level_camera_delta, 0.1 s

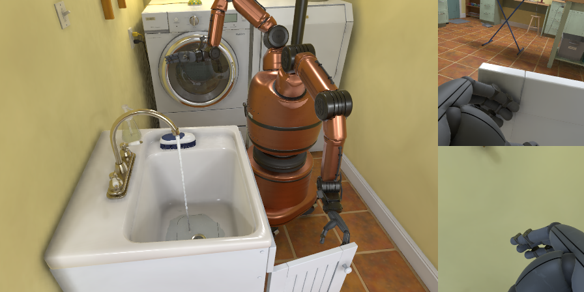R -221 413 1364, -42 -7 -90, -90 11 41, 81, tips 13 -10 103, 18 89 104, 3 90 105, -11 90 102. L 348 807 585, -58 55 -60, -72 -1 69, 39, tips 13 -14 104, 17 -65 105, 3 -65 105, -11 -65 102. Camera 1483, -1 56 83, 100 2 0

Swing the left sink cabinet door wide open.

L516500467500500500499t500501500i500500500m500499500r500501500
